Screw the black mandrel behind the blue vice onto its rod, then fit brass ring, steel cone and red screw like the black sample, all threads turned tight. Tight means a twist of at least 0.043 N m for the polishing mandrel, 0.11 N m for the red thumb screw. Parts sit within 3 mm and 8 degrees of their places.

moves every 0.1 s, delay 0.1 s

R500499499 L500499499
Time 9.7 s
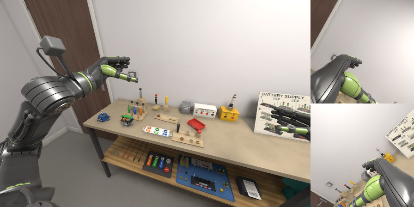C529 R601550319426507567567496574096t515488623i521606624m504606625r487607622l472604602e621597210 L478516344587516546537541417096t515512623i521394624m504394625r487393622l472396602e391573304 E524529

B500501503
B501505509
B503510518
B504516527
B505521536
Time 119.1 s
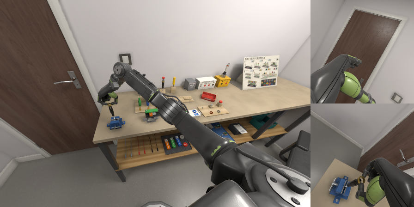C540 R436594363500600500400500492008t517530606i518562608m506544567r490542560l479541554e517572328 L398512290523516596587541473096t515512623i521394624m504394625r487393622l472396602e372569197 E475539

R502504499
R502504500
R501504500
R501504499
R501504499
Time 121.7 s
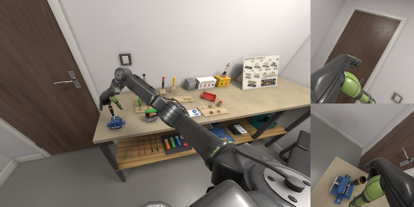C540 R436600363500600500400500492071t515489623i515605624m506544574r490541565l478540558e518575327 L398512290523516596587541473096t515512623i521394624m504394625r487393622l472396602e372569197 E475539

R502496499t500510501i500494501r500499501l501499501
R504487499501501500500t500512501i500488501
R509478500504503501500t500514501i500488501r500500501
R520474503508506502500t500512500i500491499
R532476505511509503500t500512500i500490500
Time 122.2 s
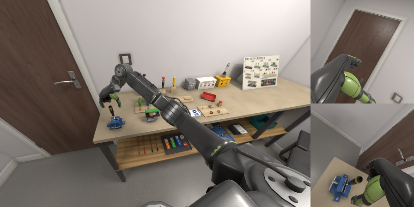C540 R440592364498600507400499497049t515504625i515591626m506544574r490540566l479539559e523575329 L398512290523516596587541472096t515512623i521394624m504394625r487393622l472396602e372569197 E475539

R542483506513511504500t500512500i500489500
R547491507513511505500t500512500i500488500
R548497507512512506500t500510500i500489500
R546499507512512506500t500509500i500488500
R545501507512512506500t500508500i500494500
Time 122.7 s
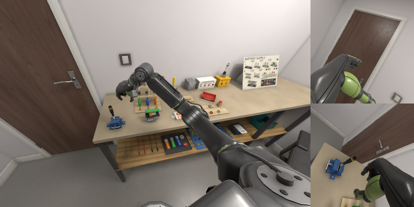C540 R464587369493595532402487517023t515521625i515573626m506544574r490540566l479539559e549586329 L398512290523516596587541472096t515512623i521394624m504394625r487393622l472396602e371569197 E475539

R544502508511512507500t500502500i500494500
R543504508510512508500t500504500
R543505507510513509500t500503499i500494499m500500499r500500499
R543506507510513509500t501507498i501492498m500500497r500500497l500500497
R543507507509512509500t500501500i500501500m499500500r499500500l500499500
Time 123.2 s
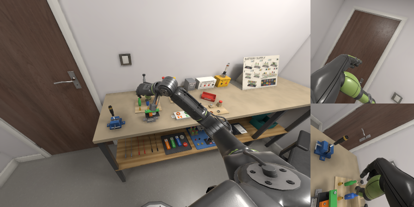C540 R487590374489584552413467535011t515528624i515564625m506544573r490540565l479539559e574596319 L398512290523516596587541472096t515512623i521394624m504394625r487393622l472396602e371569197 E475539

R542507508509512510500i500503501m500500501r500500501l500500501
R542507508508513511500i499504501
R543508508507513512500
R544508509506512512500
R546509509504513512500
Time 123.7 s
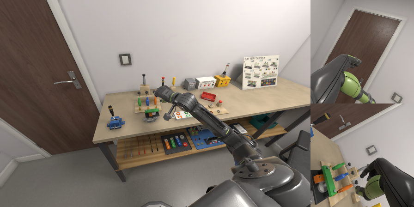C540 R510594380486573567432444547013t515527624i515567626m507544574r490540566l479539560e593603300 L398512290523516596587541472096t515512623i521394624m504394625r487393622l472396602e371569198 E475539

R547509509501513512500
R547510510497513512500
R546509511494513511500
R544509511491513510500
R543508511489513509500
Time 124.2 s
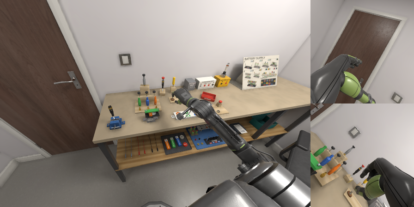C539 R536599385486575565460436565013t515527624i515567626m507544574r490540566l479539560e599607286 L398512290523516596587541472096t515512623i521394624m504394625r487393622l472396602e371569198 E475539

R542508511488513507500
R541507510488513506500
R540507510488512506500
R540507511487512505500
R541507511487513504500
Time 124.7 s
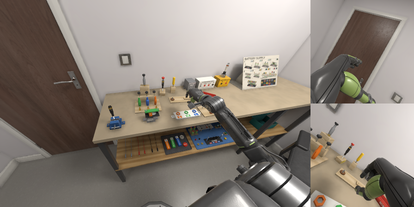C539 R559604391490587549485450585013t515527624i515567626m507544574r490540566l479539560e603603286 L398512290523516596587541472096t515512623i521394624m504394625r487393622l472396602e371569198 E475539

R541507510487513504500
R541507511487512503500
R541508511487512502500
R543508511486513501500
R543508511486513500500
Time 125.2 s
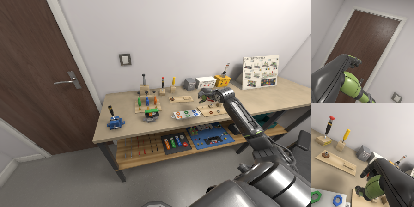C539 R582609396494596527510474596013t515527624i515567626m507544574r490540566l479539560e605595292 L398512290523516596587541473096t515512623i521394624m504394625r487393622l472396602e371569198 E475539

R544509512486512499500
R543510512486511499500
R539510510488510498500
R532510508491507498500
R522509506493505498500
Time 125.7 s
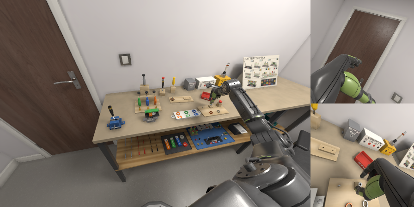C540 R605616401498600504528497596013t515527624i515567626m507544574r490540566l479539560e604586302 L398512290523516596587541472096t515512623i521394624m504394625r487393622l472396602e371569197 E475539

R513507503496503499500
R505503501499502499500
R501500499
hold
R500498499500500500500
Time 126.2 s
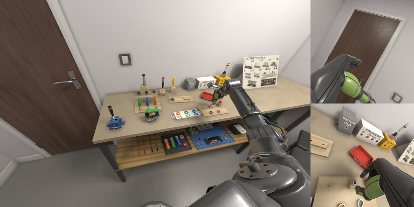C540 R608618402500600500532500595013t515527624i515567626m507544574r490540566l479539560e602585305 L398512290523516596587541472096t515512623i521394624m504394625r487393622l472396602e371569197 E475539

hold
hold
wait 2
R498498499
hold
hold
